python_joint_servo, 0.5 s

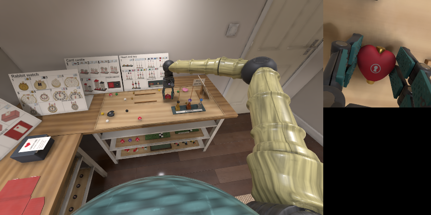R joints 100 31 67 81 108 79 -130, 844 -149 57, -13 2 -99, 10 99 0, 52. Torso joints 575. Base. Head -7 45. Camera 131 -10 651, 70 -9 -71, -12 -99 0
arm.servo_j([1.743, 0.544, 1.166, 1.409, 1.885, 1.371, -2.261])
arm.gripper.move(0.052)
torso.move(0.575)
base.move(0.000, 0.000, 0.000)
head.move(-0.123, 0.786)

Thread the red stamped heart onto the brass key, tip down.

arm.servo_j([1.821, 0.602, 1.163, 1.476, 2.036, 1.301, -1.485])
arm.gripper.move(0.046)
